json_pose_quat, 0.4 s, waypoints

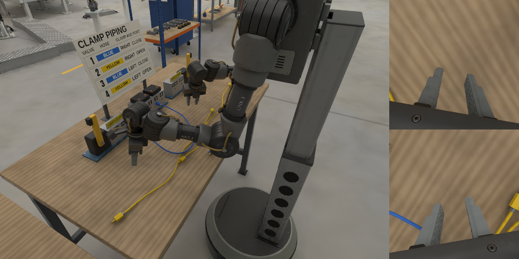R 441 -71 917, 22 -19 -96, -73 -68 -4, 33. L 451 404 917, 16 13 -98, 64 -77 0, 33. Base. Camera -57 881 1572, 36 -70 -61, -89 -45 0
{"right": {"position": [0.441, -0.071, 0.917], "rotation": [0.041, 0.905, -0.399, 0.141], "gripper": 0.033}, "left": {"position": [0.451, 0.404, 0.917], "rotation": [0.034, -0.935, -0.338, -0.096], "gripper": 0.033}, "base": [0.000, 0.000, 0.000]}

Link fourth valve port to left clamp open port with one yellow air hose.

{"right": {"position": [0.387, -0.107, 0.906], "rotation": [0.048, 0.798, -0.588, 0.121]}, "left": {"position": [0.403, 0.530, 0.906], "rotation": [0.053, -0.852, -0.513, -0.090]}}
